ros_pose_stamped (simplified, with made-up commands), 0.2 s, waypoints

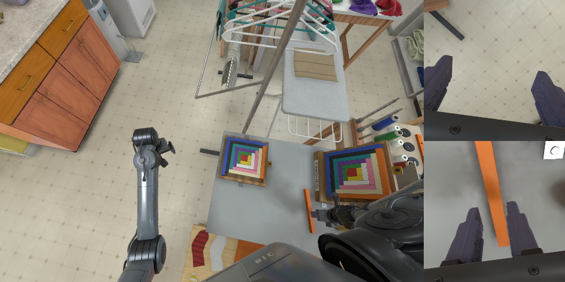R -48 -488 962, 0 0 -100, -45 -89 0, 30. L 502 99 1129, 0 0 -100, 0 100 0, 94. Base. Camera 211 -23 1864, 33 -15 -93, -41 -91 0
right_pose: {position: {x: -0.0479, y: -0.4880, z: 0.9615}, orientation: {x: 0.973, y: -0.230, z: -0.002, w: 0.001}}
right_gripper: {position: 0.0305}
left_pose: {position: {x: 0.5017, y: 0.0993, z: 1.1286}, orientation: {x: 0.000, y: -1.000, z: 0.000, w: 0.000}}
left_gripper: {position: 0.0940}
base: {forward: 0.0000, left: 0.0000, turn_left: 0.000}

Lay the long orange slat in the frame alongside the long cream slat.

right_pose: {position: {x: -0.0438, y: -0.4898, z: 0.9555}, orientation: {x: 0.973, y: -0.230, z: -0.002, w: 0.001}}
left_pose: {position: {x: 0.5018, y: 0.0995, z: 1.1287}, orientation: {x: 0.000, y: -1.000, z: 0.000, w: 0.000}}
base: {forward: -0.0002, left: -0.0001, turn_left: 0.000}
